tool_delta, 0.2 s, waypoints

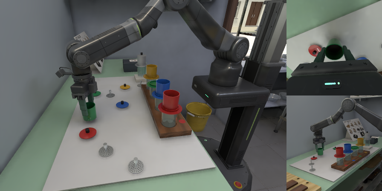R -220 342 542, 1 100 0, 9 0 100, 56. Base. Camera 409, 0 46 89, 100 -1 0

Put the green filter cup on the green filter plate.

R484512462500500500490 B500500500
